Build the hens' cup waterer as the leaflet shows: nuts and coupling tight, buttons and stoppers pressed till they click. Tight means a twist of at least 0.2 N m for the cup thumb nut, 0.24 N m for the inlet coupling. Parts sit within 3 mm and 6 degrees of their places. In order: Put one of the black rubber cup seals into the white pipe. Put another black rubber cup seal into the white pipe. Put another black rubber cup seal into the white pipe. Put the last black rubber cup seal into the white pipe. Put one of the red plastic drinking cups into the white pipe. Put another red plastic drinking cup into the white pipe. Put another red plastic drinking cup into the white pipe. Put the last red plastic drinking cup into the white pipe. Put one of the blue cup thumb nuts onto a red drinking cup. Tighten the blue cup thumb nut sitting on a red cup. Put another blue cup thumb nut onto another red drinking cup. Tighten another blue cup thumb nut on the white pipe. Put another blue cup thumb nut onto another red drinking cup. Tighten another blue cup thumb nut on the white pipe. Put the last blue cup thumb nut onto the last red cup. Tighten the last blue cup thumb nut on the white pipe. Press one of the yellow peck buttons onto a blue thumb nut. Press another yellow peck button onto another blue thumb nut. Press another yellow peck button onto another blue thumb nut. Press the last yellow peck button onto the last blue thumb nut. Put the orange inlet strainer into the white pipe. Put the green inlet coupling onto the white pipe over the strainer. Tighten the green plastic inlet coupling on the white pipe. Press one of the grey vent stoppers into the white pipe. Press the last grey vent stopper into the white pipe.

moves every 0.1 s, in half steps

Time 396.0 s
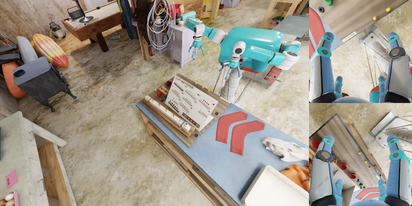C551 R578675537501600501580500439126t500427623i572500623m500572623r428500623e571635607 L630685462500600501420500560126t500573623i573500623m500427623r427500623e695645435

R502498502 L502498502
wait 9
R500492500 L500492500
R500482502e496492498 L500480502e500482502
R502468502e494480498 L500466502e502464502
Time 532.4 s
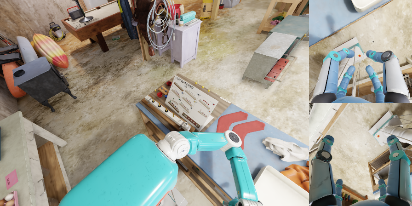C551 R431649146500600500575500566126t500427623i572500623m500572623r428500623e368629143 L570720248500600500586500449038t500525623i526500623m500474623r474500623e577676320

B501522479
B502521473
B502521463
B501520453
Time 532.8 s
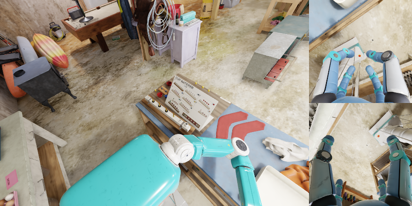C551 R421649148500600500581500559126t500427623i572500623m500572623r428500623e359630150 L569720237500600500581500441038t500525623i526500623m500474623r474500623e582676309

R496498502 B501519449
L498498500 B502517445
B502516437
L500498498 B502514428
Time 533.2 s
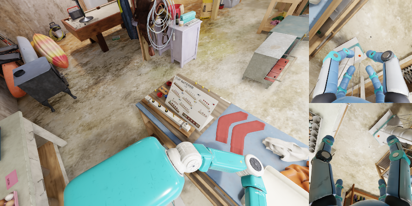C551 R403650155500600500590500545126t500427623i572500623m500572623r428500623e343629167 L564720218500600500570500428038t500525623i526500623m500474623r474500623e588676289

B502513423
R498498500 B501510420
R498498500 L500498500500502500500 B501508419
B501505418
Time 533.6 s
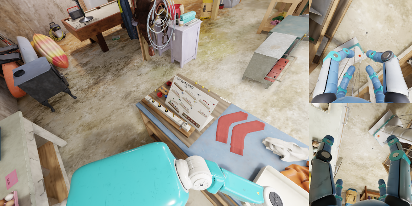C551 R381649170500600500597500523126t500427623i572500623m500572623r428500623e325629195 L552720194500600500551500414038t500525623i526500623m500474623r474500623e592676257

L498498500 B501503417
B502501416
B503498417
B503497418
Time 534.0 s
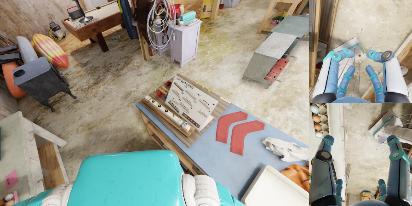C551 R362650190500600500600500499126t500427623i572500623m500572623r428500623e314629228 L534720172500600500528500404038t500525623i526500623m500474623r474500623e587676224

B504494421
B504492426
B503490432
B503487439
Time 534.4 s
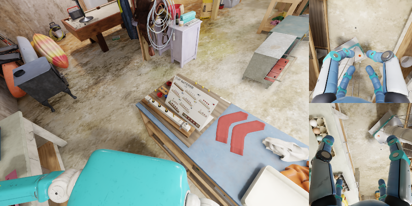C551 R349650211500600500597500476126t500427623i572500623m500572623r428500623e311629260 L512720155500600500506500400038t500525623i526500623m500474623r474500623e576676193

B503485447
R500498500 B502483458
R500498498 B501481464
B500480467
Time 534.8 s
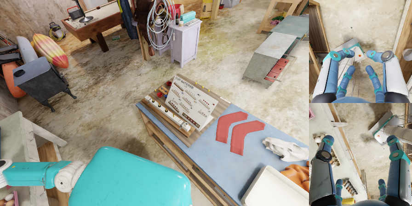C551 R344649225500600500593500463126t500427623i572500623m500572623r428500623e313629280 L497720147500600500492500400038t500525623i526500623m500474623r474500623e565676174

B499479474
R500498500 L502498502500498500500 B499478479
B499477484
hold
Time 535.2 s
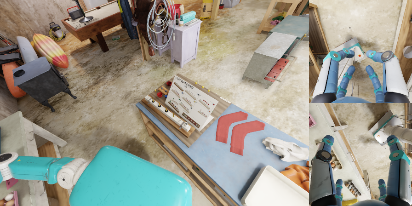C551 R342650229500600500591500458126t500427623i572500623m500572623r428500623e315629287 L492720144500600500488500401038t500525623i526500623m500474623r474500623e560676166

hold
hold
B500500500
R500502500 L500502500
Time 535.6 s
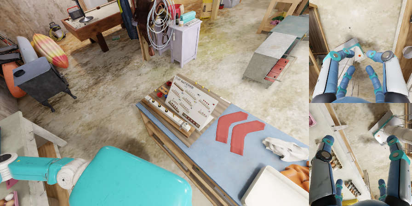C551 R342650228500600500591500459126t500427623i572500623m500572623r428500623e314629286 L493720144500600500489500401038t500525623i526500623m500474623r474500623e560676166

R500510498e500512500 L500510498e500508498
R502514506e500520502 L500514502e500514496
R502518510e500524504 L498518504e498520496
R500526504e500530504 L498526502e500526498
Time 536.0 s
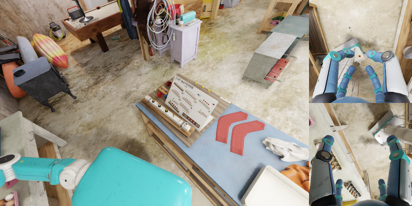C551 R342654229500600500591500459126t500427623i572500623m500572623r428500623e315633287 L492725144500600500488500401038t500525623i526500623m500474623r474500623e560679166

R498534500e500538502 L498534500e500534498
R500540500e500542500 L500540500e502538498
R502544502e500544500 L502544502e502540500
R502548502e498544502 L504548504e502542502
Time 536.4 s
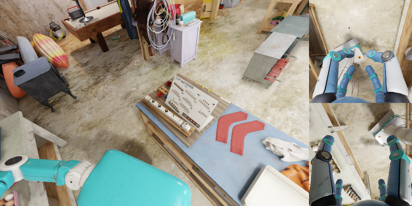C551 R342664230500600500591500458126t500427623i572500623m500572623r428500623e315642288 L492735144500600500488500401038t500525623i526500623m500474623r474500623e560687165

R500544498e498542500 L504542502e504538502
R500536498e500538498 L502536500e502536498
R502538500e500540498 L500538500e500538498
R502536502e500540498 L500536502e500538498
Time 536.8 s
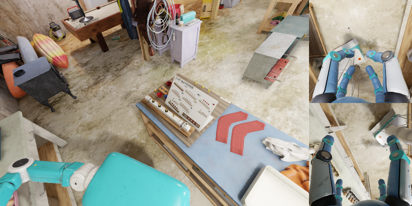C551 R342673229500600500591500458126t500427623i572500623m500572623r428500623e314651288 L492744144500600500488500401038t500525623i526500623m500474623r474500623e560696165

R500534502e500538500 L500534502e500538498
R500536502e500538500 L500538502e500538498
R500536500e500538500 L500536502e500538498
R500538500e500540500 L500538500e500540498
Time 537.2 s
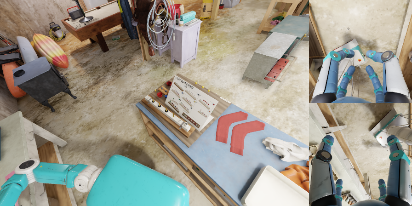C551 R342682229500600500591500458126t500427623i572500623m500572623r428500623e314659288 L492753144500600500488500401038t500525623i526500623m500474623r474500623e561704165

R500538502e500540500 L500538500e500540498
R500536502e500538500 L502536502e500538498
R500536502e500538500 L502534502e502538496
R502540502e500540500 L500538500e500540496
